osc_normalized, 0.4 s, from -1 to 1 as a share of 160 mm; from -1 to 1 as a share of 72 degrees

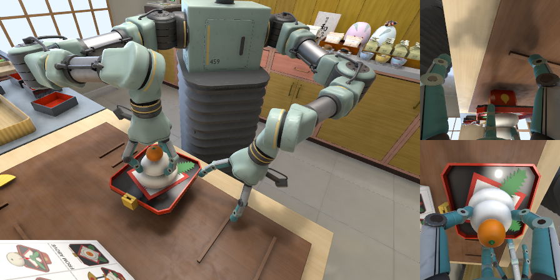R 436 -269 133, 0 0 -100, -35 94 0, 68, tips 0 -41 145, 32 30 145, -40 11 145. L 491 -88 59, -19 -33 -93, 98 -6 -18, 142, tips 0 82 147, 71 -41 147, -69 -37 148. Base. Camera 825 -236 515, -75 20 -63, 22 97 5

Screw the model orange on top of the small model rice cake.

[0.000, 0.000, 0.000, -0.001, 0.002, -0.004, 0.25, 0.006, 0.001, 0.000, -0.018, -0.002, -0.014, -0.011, -0.007, -0.001, 0.000, 0.000, 0.000, 0.000, 0.000, 0.000, -1.00, 0.000, 0.000, 0.000, 0.000, 0.000, 0.000, -0.006, -0.014, -0.006, 0.000, 0.000, 0.000]
